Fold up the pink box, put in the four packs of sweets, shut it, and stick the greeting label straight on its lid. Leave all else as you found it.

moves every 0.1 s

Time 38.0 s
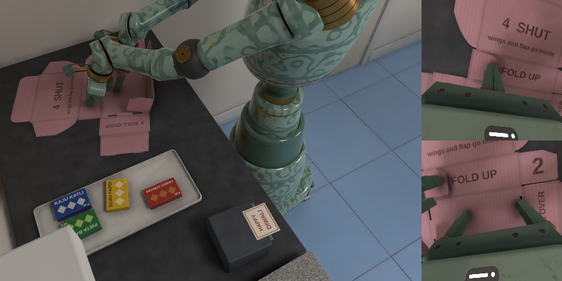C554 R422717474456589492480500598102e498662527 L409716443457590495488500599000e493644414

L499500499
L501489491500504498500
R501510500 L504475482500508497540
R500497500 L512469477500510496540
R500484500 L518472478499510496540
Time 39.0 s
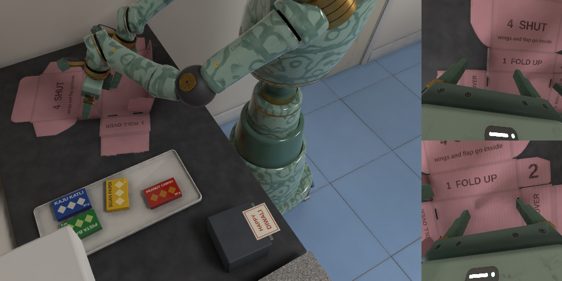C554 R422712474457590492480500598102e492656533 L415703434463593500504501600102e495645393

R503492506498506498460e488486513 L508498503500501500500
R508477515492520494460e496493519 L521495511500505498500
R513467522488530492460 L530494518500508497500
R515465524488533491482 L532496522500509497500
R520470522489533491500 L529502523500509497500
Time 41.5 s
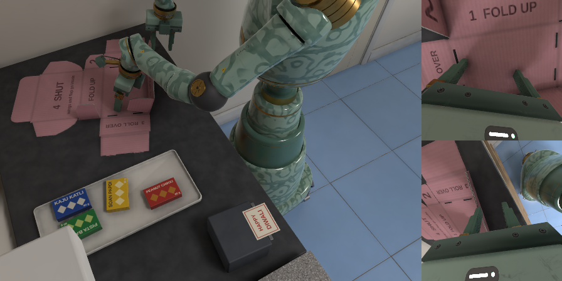C554 R462701493482598497598518512044e507663555 L434718452469595507526501596102e502654398

hold
R496513516501500491500
R492524531502500484500 L501514500
R479519531501500488500
R467510521501500494500
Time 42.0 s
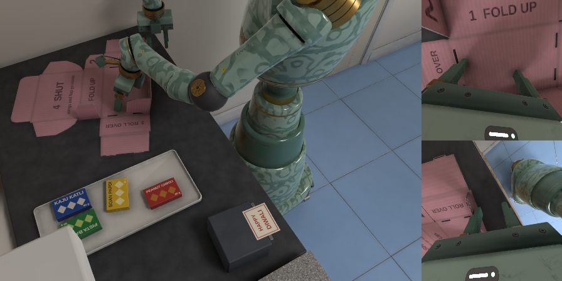C554 R456708504499600499599501512044e505661558 L434718452469595507526501596102e502654398

R464505504
R469503488500500499500
R482501474
R494500465
R501500460500500501500
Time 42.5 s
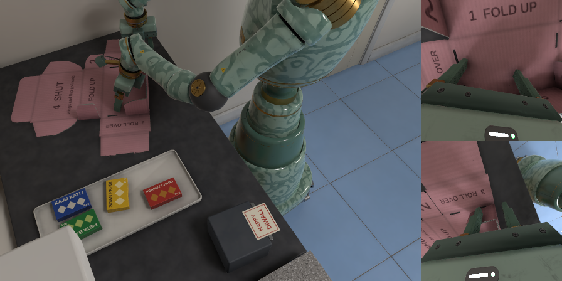C554 R446709493501600500599499512044e496659546 L434718452469595507526501596102e502654398

R503500462500500501466
R502500477
R500501492
hold
hold
hold
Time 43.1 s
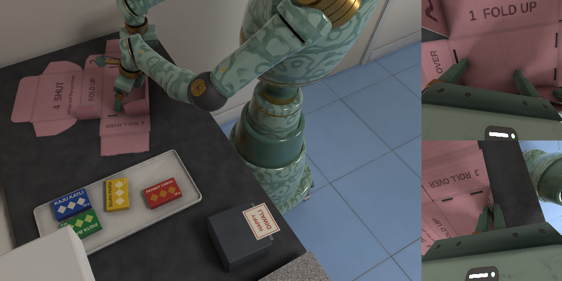C554 R448709485500600500599500512010e495659538 L434718452469595507526501596102e502654398

R498500500500500500534
R495497501
R493490502
R492473506499499503500
R489459509499497507500e494492514
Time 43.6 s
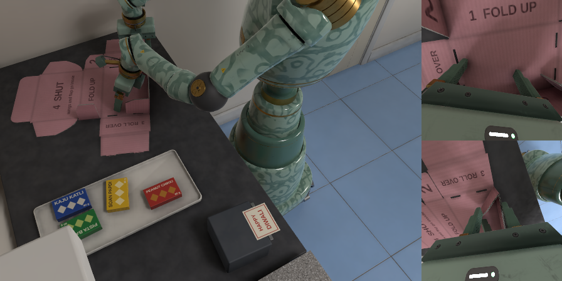C554 R445700486496600499599504513044e493657540 L434718452469595507526501597102e502654398

R480468515500485508500e495492513
R471486519502471508500
R464497521503465509500
R462502523504463510460
R461505523505462510460
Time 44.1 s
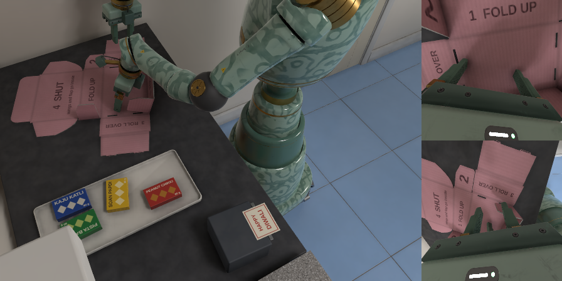C554 R429694497480598497574517565027e491653547 L434718452469595507526501597102e502654398

R460507522507463510460
R461511520508463511489
R462515519509463511500
R463519519511464511500
R463521518512466511500
